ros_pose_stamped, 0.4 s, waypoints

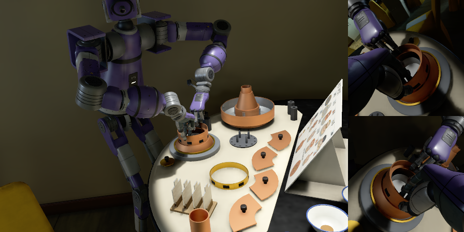R 375 -15 95, 1 1 -100, -32 95 0, 7, tips 16 37 124, 26 59 126, 8 59 125, -10 42 56. L 331 111 94, 1 1 -100, -35 94 1, 6, tips 16 -38 124, 25 -59 126, 7 -59 126, -10 -43 56. Base. Camera 1248 -812 712, -70 60 -40, 69 71 -14
right_pose: {position: {x: 0.3755, y: -0.0148, z: 0.0946}, orientation: {x: -0.160, y: 0.987, z: 0.003, w: 0.007}}
right_gripper: {position: 0.0066}
right_thumb: {thumb_x: 0.0163, thumb_y: 0.0371, thumb_z: 0.1237}
right_index: {index_x: 0.0257, index_y: 0.0588, index_z: 0.1257}
right_middle: {middle_x: 0.0079, middle_y: 0.0587, middle_z: 0.1252}
right_ring: {ring_x: -0.0100, ring_y: 0.0418, ring_z: 0.0562}
left_pose: {position: {x: 0.3306, y: 0.1113, z: 0.0937}, orientation: {x: -0.178, y: 0.984, z: 0.006, w: 0.005}}
left_gripper: {position: 0.0063}
left_thumb: {thumb_x: 0.0161, thumb_y: -0.0375, thumb_z: 0.1238}
left_index: {index_x: 0.0248, index_y: -0.0588, index_z: 0.1258}
left_middle: {middle_x: 0.0074, middle_y: -0.0589, middle_z: 0.1259}
left_ring: {ring_x: -0.0099, ring_y: -0.0429, ring_z: 0.0557}
base: {forward: 0.0000, left: 0.0000, turn_left: 0.000}

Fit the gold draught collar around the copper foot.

right_pose: {position: {x: 0.3766, y: -0.0148, z: 0.1110}, orientation: {x: -0.160, y: 0.987, z: 0.003, w: 0.007}}
right_gripper: {position: 0.0143}
right_thumb: {thumb_x: 0.0153, thumb_y: 0.0334, thumb_z: 0.1240}
right_index: {index_x: 0.0235, index_y: 0.0614, index_z: 0.1248}
right_middle: {middle_x: 0.0071, middle_y: 0.0625, middle_z: 0.1249}
right_ring: {ring_x: -0.0100, ring_y: 0.0406, ring_z: 0.0653}
left_pose: {position: {x: 0.3329, y: 0.1110, z: 0.1102}, orientation: {x: -0.178, y: 0.984, z: 0.006, w: 0.005}}
left_gripper: {position: 0.0140}
left_thumb: {thumb_x: 0.0151, thumb_y: -0.0328, thumb_z: 0.1237}
left_index: {index_x: 0.0235, index_y: -0.0619, index_z: 0.1251}
left_middle: {middle_x: 0.0066, middle_y: -0.0614, middle_z: 0.1251}
left_ring: {ring_x: -0.0099, ring_y: -0.0407, ring_z: 0.0651}
base: {forward: -0.0002, left: -0.0002, turn_left: 0.000}
